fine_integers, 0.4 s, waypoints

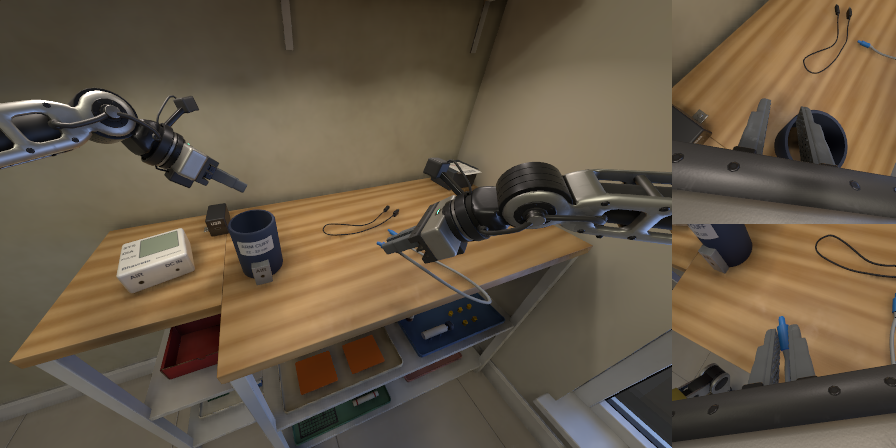R 415 -183 128, 51 49 -70, 70 -72 1, 11. L 599 104 193, 39 -59 -70, -83 -55 0, 29. Base. Head -12 35. Camera 126 -18 399, 80 -16 -58, -20 -98 0
41450,-18321,12801,-24674,-10053,-10344,1116,59884,10368,19346,22958,-12304,9591,2909,0,0,0,-2023,6187

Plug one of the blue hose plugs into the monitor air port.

40077,-17281,13773,-25085,-9458,-10427,0,59894,10367,19342,22965,-12304,9592,2909,0,0,3,-2025,6181
